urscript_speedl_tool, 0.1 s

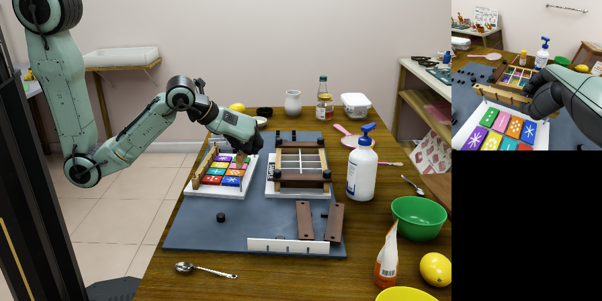R 24 448 964, 12 89 45, 97 0 -26, 11, tips 19 41 148, 31 71 150, 8 71 150, -14 51 67. Base. Camera 577, -3 43 90, 100 7 0

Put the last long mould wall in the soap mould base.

speedl(in_tool([-0.018, -0.006, 0.037, 0.00, 0.00, 0.00]), a=5)
rq_move(255)
set_thumb([0.000, 0.000, 0.000])
set_index([0.000, 0.000, 0.000])
set_middle([0.000, 0.000, 0.000])
set_ring([0.000, 0.000, 0.000])
set_base([0.000, 0.000, 0.00])
